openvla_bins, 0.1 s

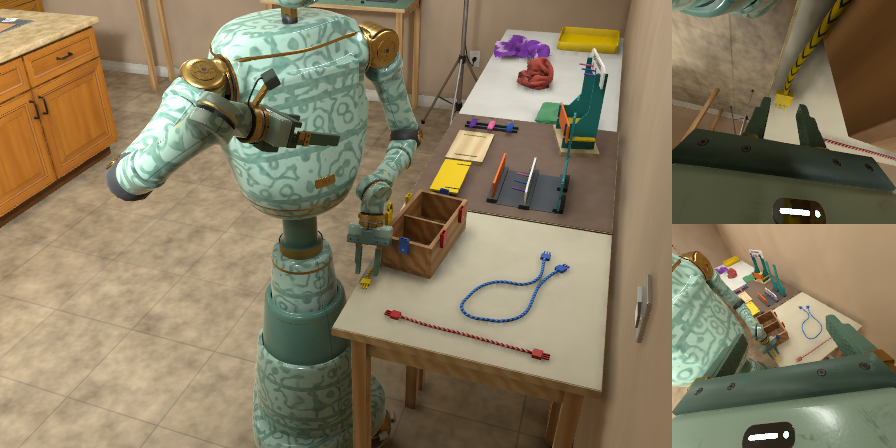R -44 -174 1215, 73 -2 68, 63 40 -67, 110. L 82 122 1735, -7 98 17, 97 11 -23, 37. Base. Camera 1068, -3 -85 -53

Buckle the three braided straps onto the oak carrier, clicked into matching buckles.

128 128 128 128 128 128 255 128 132 130 128 128 128 85 128 128 128
